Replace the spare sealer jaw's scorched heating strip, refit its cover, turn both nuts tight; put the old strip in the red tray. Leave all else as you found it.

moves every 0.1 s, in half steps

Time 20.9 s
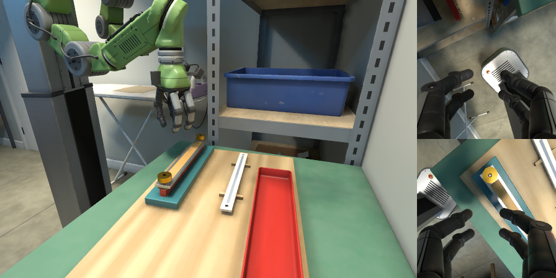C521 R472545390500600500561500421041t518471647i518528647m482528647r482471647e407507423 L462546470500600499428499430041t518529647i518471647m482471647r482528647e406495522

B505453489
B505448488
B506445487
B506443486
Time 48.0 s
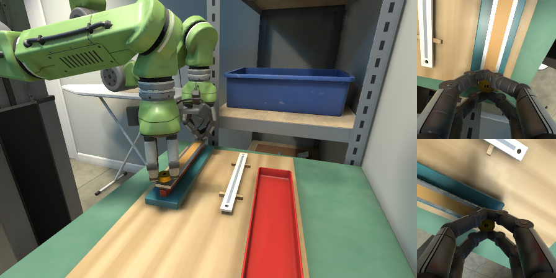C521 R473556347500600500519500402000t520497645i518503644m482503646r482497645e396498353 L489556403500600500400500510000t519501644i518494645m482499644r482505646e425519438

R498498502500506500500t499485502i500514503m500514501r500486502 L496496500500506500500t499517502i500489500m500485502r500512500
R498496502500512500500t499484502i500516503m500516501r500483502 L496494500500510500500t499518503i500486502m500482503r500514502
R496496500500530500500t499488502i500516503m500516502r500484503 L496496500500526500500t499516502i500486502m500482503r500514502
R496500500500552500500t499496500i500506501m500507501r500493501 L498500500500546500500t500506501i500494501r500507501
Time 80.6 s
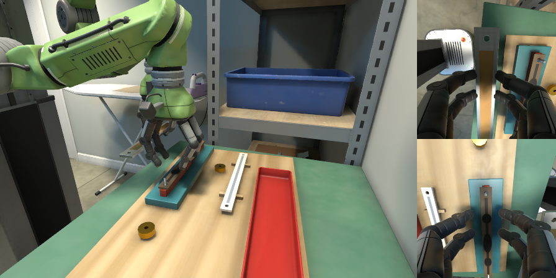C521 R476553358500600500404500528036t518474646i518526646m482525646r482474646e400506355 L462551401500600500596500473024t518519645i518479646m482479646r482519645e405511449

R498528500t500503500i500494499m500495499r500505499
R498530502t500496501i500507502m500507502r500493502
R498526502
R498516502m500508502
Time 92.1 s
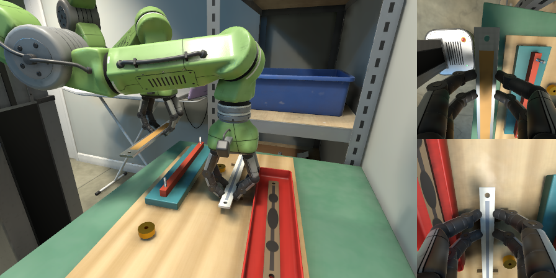C521 R506566350500600500404500528014t519487645i518517646m482516645r482486645e428503353 L462551401500600500596500473024t518519645i518479646m482479646r482520645e405510449

R494452501
R484436504
R463440510
R428462521
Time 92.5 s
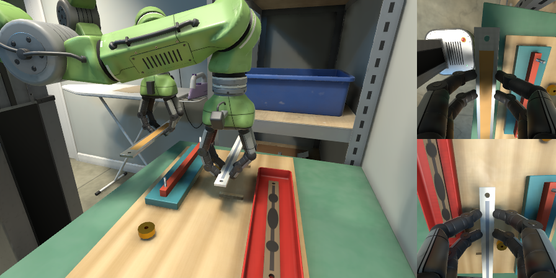C521 R502554351501600500404501528014t519487645i518517646m482516645r482486645e425501353 L462551401500600500596500473024t518519645i518479646m482479646r482520645e405510449

R408482525
R408494525e420510508 Le502502500
R422502522
R437508518
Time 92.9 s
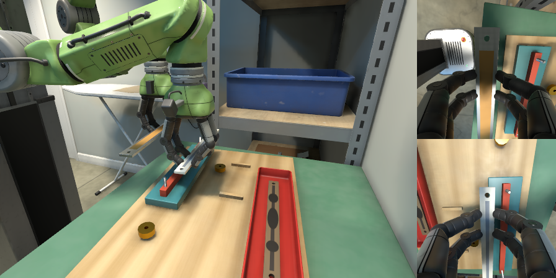C521 R484552356501600500404501528014t519487645i518517646m482516645r482486645e407504355 L462551401500600499596500473024t518519645i518479646m482479646r482520645e405511449

R453512515
R467512509
R480508504
R490504503
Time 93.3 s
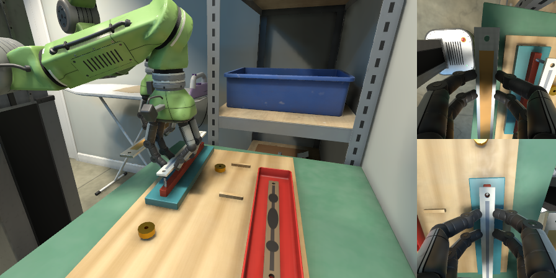C521 R476554358500600500404500528014t519487645i518517646m482516645r482486645e400506355 L462551401500600499596500473024t518519645i518479646m482479646r482520645e405511449

hold
hold
hold
R500500500500498500500
R500502502500496500500
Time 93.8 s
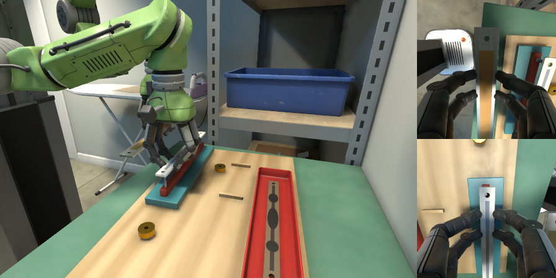C521 R476554358500600500404500527014t519487645i518517646m482516645r482486645e400507355 L462551401500600500596500473024t518519645i518479646m482479646r482520645e405511449

R500504502
R498504500
R498506500
R498508500
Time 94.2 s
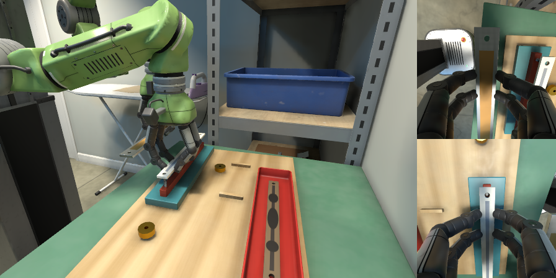C521 R476556359500600500403500526014t519487645i518517646m482516645r482486645e400507355 L462551401500600500596500473024t518519645i518479646m482479646r482520645e405511449

R498506500
R498506500
R498510502t500540471m500446452r500552454
R498514502
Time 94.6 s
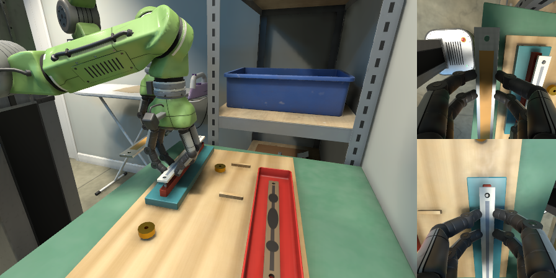C521 R476558359500600500403500526014t519487645i518517646m482516645r482486645e400508355 L462551401500600500596500473024t518519645i518479646m482479646r482520645e405511449

R498514500
R498512500
R498510500
R498506500
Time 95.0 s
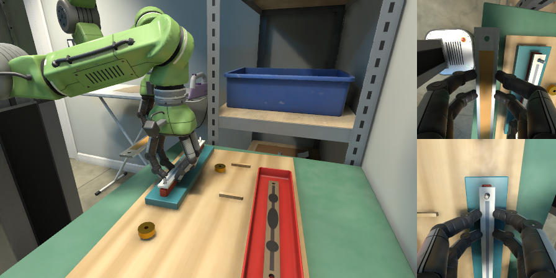C521 R476561359500600500403500526014t519487645i518517646m482516645r482486645e400509355 L462551401500600500596500473024t518519645i518479646m482479646r482520645e405511449

R498502500
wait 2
Rt500522488i500465481m500466481r500532482
R498498500t500499500i500499500m500499500r500501500
R498496500i500501500m500501500r500499500
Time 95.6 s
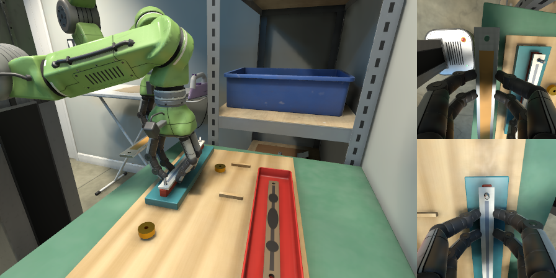C521 R476561359500600500403500526018t519484646i518518646m482518646r482484646e400509355 L462551401500600500596500473024t518519645i518479646m482479646r482520645e405511449

R498496500t500499500i500501500m500501500
R498490500t500499500i500501500m500501500r500500499
R498484500t500498500i500501500m500501500r500499500
R498474500t500491500i500508500m500508500r500491500
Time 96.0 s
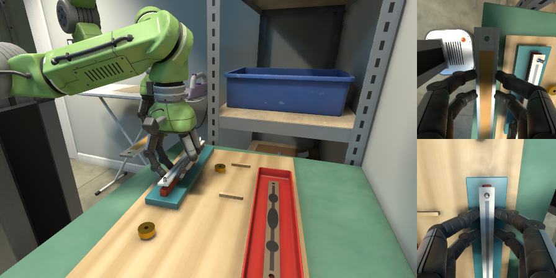C521 R476559359500600500403500526022t519482646i518520647m482520646r482482646e400508355 L462551401500600500596500473024t518519645i518479646m482479646r482520645e405511449

R498466498500496500500m500508500r500489501
R494462478500478500500t500494501i500505500m500506500r500492501
R488466455500456500500t500497501 L500500500
R483480429500432500500 L511498491
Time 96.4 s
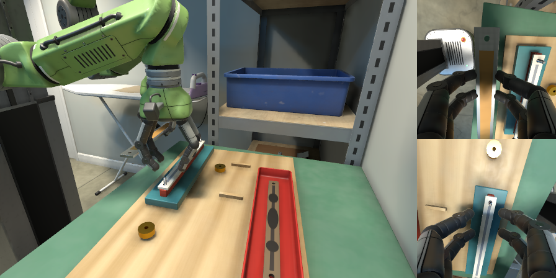C521 R475551352500600501400500502037t519474647i518527647m482527646r482473647e399505354 L462551401500600500596500473024t518519645i518479646m482479646r482520645e405511449

R479494410500412500500 L524498482
R478500402500402500500 L541498470
R479504406498400500500 L553498463500502500500
R483508431498406500500 L556498460
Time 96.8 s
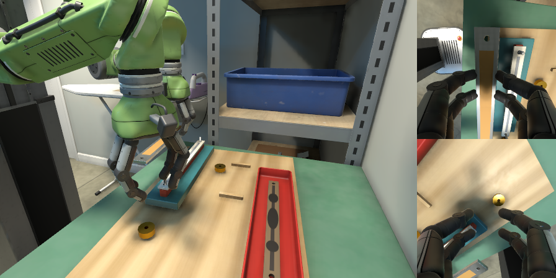C521 R470552331500600501424501435037t519473647i518527647m482527646r482473647e397501351 L472551394499600500596500473024t518519645i518479646m482479646r482520645e414510442

R490512457498414498500 L555498463
R491512473498426498500 L547502469
R492512483498438500500 L536506476
R495508488500450500500 L525510484
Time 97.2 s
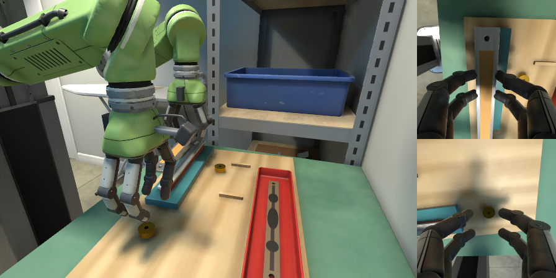C521 R469555325500600501467500405037t519473647i518527647m482527646r482473647e396499350 L482553387499600500596501472024t518519645i518479646m482479646r482520645e423508434

R497506492500462498500 L515510490i500556452m500556451
R498504498500480500500 L508504497
R496500500 L500500500
hold
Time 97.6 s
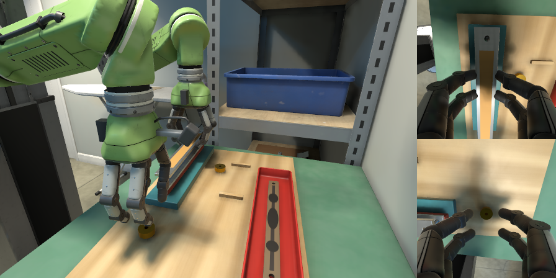C521 R469556324500600501480501402037t519473647i518527647m482527646r482473647e396499350 L484554386500600500596500473024t518519645i518479646m482479645r482520645e425509433

R498498502
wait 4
R498498502
hold
hold
hold
L500502500500502500500
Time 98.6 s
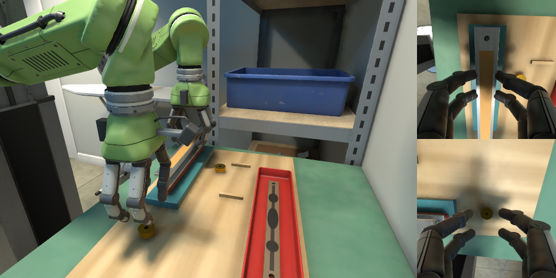C521 R469556324500600501480501402037t519473647i518527647m482527646r482473647e396499350 L484554386500600500596500473024t518519645i518479646m482479645r482520645e425509433

L500504500
L498504502
L496506502
L496508502
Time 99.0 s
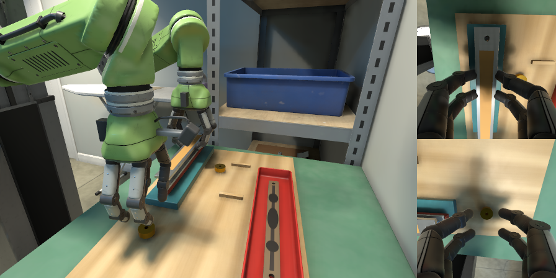C521 R469556324500600501480501402037t519473647i518527647m482527646r482473647e396499350 L484556386500600500596500472024t518519645i518479646m482479645r482520645e425509433

L498508500
L500508500
L498512502
L498516502
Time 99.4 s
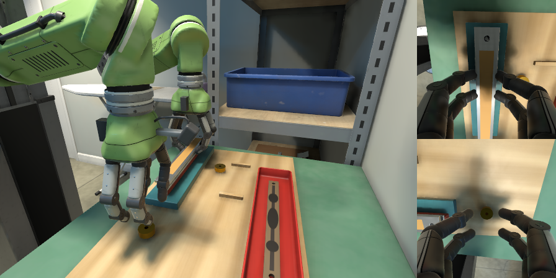C521 R469556324500600501480501402037t519473647i518527647m482527646r482473647e396499350 L484558386500600500596500472024t518519645i518479646m482479645r482520645e425510433

L498514502
L498506502
hold
L498500500
hold
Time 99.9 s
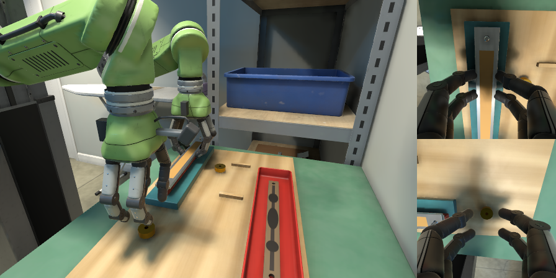C521 R469556324500600501480501402037t519473647i518527647m482527646r482473647e396499350 L484560385500600500596500472024t518519645i518479645m482479645r482520645e425511433

hold
Rt500498500i500502500m500502500r500498500 L498498502t500468483i500548468m500547468r500455472
Lt500488496i500519493m500519493r500482494
Ri500502500 L498496502t500501500i500500501m500500501r500500501
L498494502i500499500m500499500r500501500
L498490502t500501500i500499500m500499500
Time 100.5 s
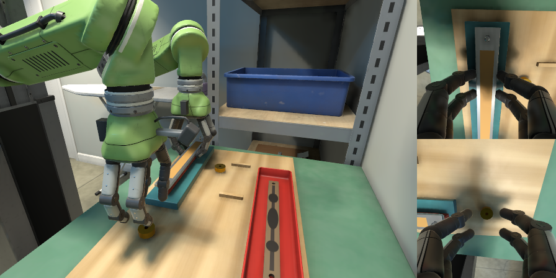C521 R469556324500600501480501402041t519471647i518529647m482529647r482471647e396499350 L484560386500600500596500472029t518522646i518477647m482477647r482522647e424510433

R498500502 L500484502t500501499i500499499m500499499r500501499
L500474500t500505500i500496500m500496500r500505500
R498502502 L500466500500494500500t500506500i500495500m500495500r500506500
R498504502 L508468495500470500500t500504501
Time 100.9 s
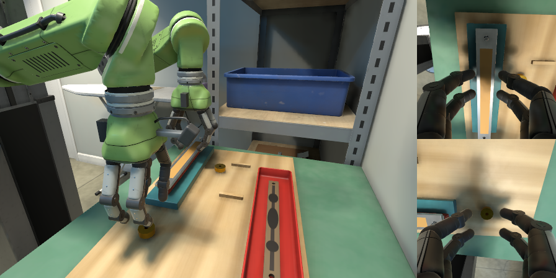C521 R469556324500600501480501402041t519471647i518529647m482529647r482471647e396499350 L484555385500600500596500473037t518527646i518473646m482474646r482526646e425509433

R500506502 L519476486500444500500t500502501
R500506500 L530486481500422500500
R498506500 L536494478500408500500
R498506500 L536498476500404500500
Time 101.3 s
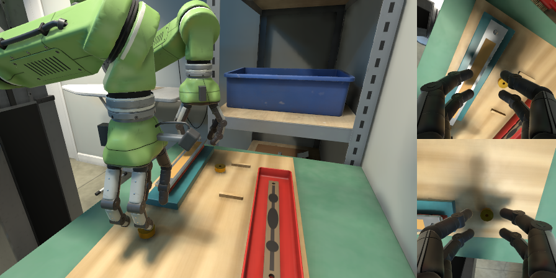C521 R469558324500600501480501402041t519471647i518529647m482529647r482471647e396500350 L490552381500600500596500528041t518529647i518471646m482471646r482529646e431507428

R498506502 L534500479500406500500
R498504502 L530506481500414500500
R498504502 L525512484498424500500
R498504502 L519522488498438498500
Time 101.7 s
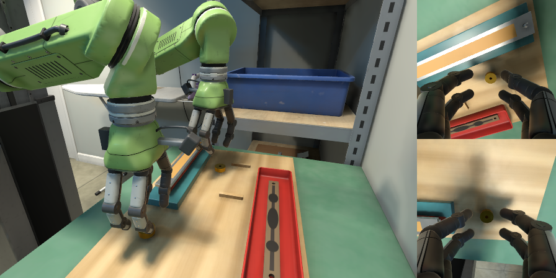C521 R469559324500600501480501402041t519471647i518529647m482529647r482471647e396500350 L498553377499600500559500581041t518529647i518471646m482471646r482529646e438506423

R496504502 L513528493500448498500
R498502502 L508528495500460500500
R498502502 L506522495498472500500
L502512500498484498500
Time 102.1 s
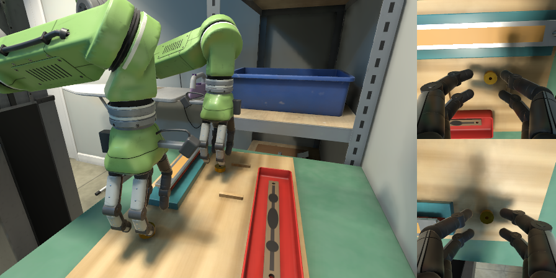C521 R469560324500600501480501402041t519471647i518529647m482529647r482471647e396501350 L500559375499600500531500595041t518529647i518471646m482471646r482529646e440506422

L498504502
hold
hold
R498508502500498498500t500503500i500497500m500497500r500503500 L501502506500516500500t500497500i500502500m500502500r500498500
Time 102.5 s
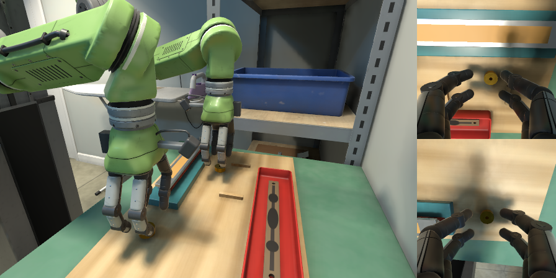C521 R469560324500600501480501402041t519471647i518529647m482529647r482471647e396501350 L500560375500600499528501596041t518529647i518471646m482471646r482529646e440506422

R496520502500496498500t500505500i500495500m500495500r500505500 L505508510500530500500t500495500i500504500m500504500r500496500
R496526500498496500500t500505500i500495500r500505500 L505520510500532500500t500495500i500504500m500504500
R496524500498496500500t500505500i500495500m500495500r500505500 L503532508500526500500t500495500i500504500m500504500r500496500
R496520502500496500500t500504500i500495500m500495500r500505500 L501530506500514500500t500496500i500504500m500504500r500496500
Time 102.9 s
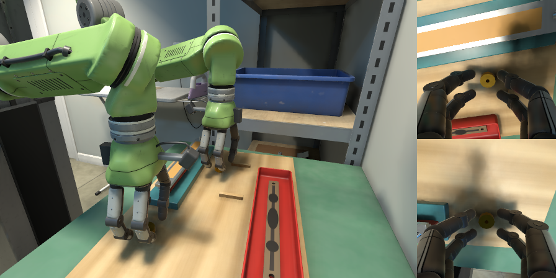C521 R468566324500600500483500402030t519477647i518524647m482524647r482476647e396502350 L501565376500600500548501588031t518523647i518475646m482475646r482525646e440507423

R498514502t500506498i500492498m500492498r500508498 L498522504i500504500m500504500r500496500
Rt500518493i500474490m500474490r500526490 L498508502i500501500m500501500r500499500
Rt500504499i500495499m500495499r500505499 Lt500491497i500512496m500512496r500488496
Rt500494503i500507503m500507503r500493503 Lt500499500i500501500m500501500r500499500
